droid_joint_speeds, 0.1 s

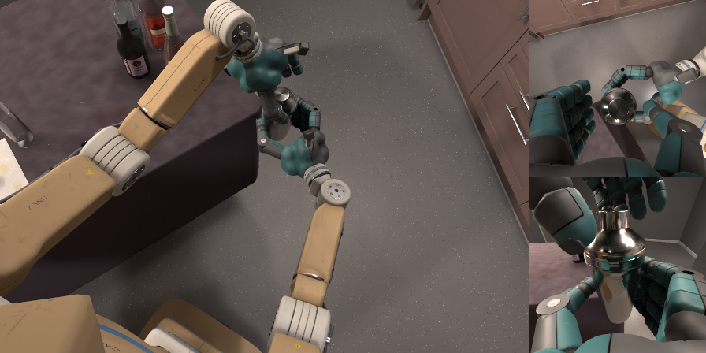R joints 42 -3 35 91 -43 -11, 728 92 193, 53 82 -21, 84 -55 0, 69, tips 0 -51 180, 43 44 184, 14 45 184, -14 44 184, -43 44 184. L joints 56 10 61 -149 95 -131, 727 105 312, 25 -34 -91, -84 -54 -2, 94, tips 0 61 181, 43 -59 184, 14 -59 184, -14 -59 184, -43 -59 184. Torso joints 747. Camera 202 -123 1225, 33 15 -93, 52 -85 5

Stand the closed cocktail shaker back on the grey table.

[0.00, 0.00, 0.00, 0.00, 0.00, 0.00, 0.65, 0.000, 0.000, 0.000, 0.000, 0.000, 0.000, 0.000, 0.000, 0.000, 0.000, 0.000, 0.000, 0.000, 0.000, 0.000, -0.04, -0.01, -0.01, -0.01, -0.04, -0.03, 0.39, 0.000, 0.000, 0.000, 0.000, 0.000, 0.000, 0.000, 0.000, 0.000, 0.000, 0.000, 0.000, 0.000, 0.000, 0.000, 0.000]
